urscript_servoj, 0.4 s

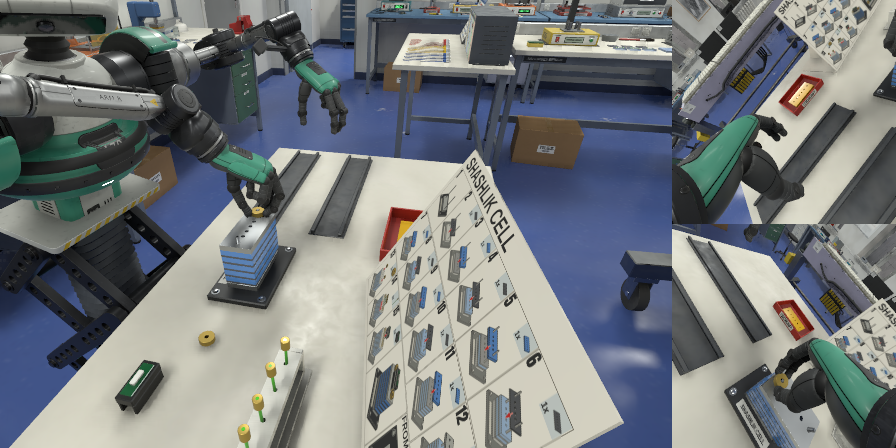R joints 130 33 -114 126 73 -50 68, 414 22 119, 0 0 -100, 82 57 0, 15, tips 13 32 124, 24 62 126, 5 64 125, -10 42 56, -22 42 51. L joints 107 98 -80 131 87 -70 23, 415 322 182, 0 0 -100, -98 21 0, 77, tips 15 -1 124, 24 -93 125, 7 -93 126, -10 -40 66, -22 -39 59. Torso joints 230. Base. Camera 776 -516 496, -30 78 -54, 93 36 0
servoj([2.2652, 0.5805, -1.9950, 2.2016, 1.2728, -0.8789, 1.1791]) # right
rq_move(215) # right
set_thumb([0.013, 0.032, 0.124]) # right
set_index([0.024, 0.062, 0.126]) # right
set_middle([0.005, 0.064, 0.125]) # right
set_ring([-0.010, 0.042, 0.056]) # right
set_little([-0.022, 0.042, 0.051]) # right
servoj([1.8606, 1.7065, -1.4026, 2.2861, 1.5251, -1.2227, 0.4049]) # left
rq_move(51) # left
set_thumb([0.015, -0.001, 0.124]) # left
set_index([0.024, -0.093, 0.125]) # left
set_middle([0.007, -0.093, 0.126]) # left
set_ring([-0.010, -0.040, 0.066]) # left
set_little([-0.022, -0.039, 0.059]) # left
set_torso([0.230])
set_base([0.000, 0.000, 0.0000])

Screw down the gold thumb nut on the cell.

servoj([2.2788, 0.2820, -1.9362, 2.0987, 1.3496, -1.4019, 2.0357]) # right
rq_move(253) # right
set_thumb([0.018, 0.049, 0.119]) # right
set_index([0.022, 0.052, 0.122]) # right
set_middle([0.005, 0.055, 0.122]) # right
set_little([-0.021, 0.041, 0.052]) # right
servoj([1.8612, 1.7059, -1.4016, 2.2877, 1.5247, -1.2241, 0.4071]) # left
set_thumb([0.015, 0.000, 0.124]) # left
set_ring([-0.010, -0.041, 0.065]) # left
set_little([-0.021, -0.039, 0.059]) # left
set_base([0.000, 0.000, -0.0005])
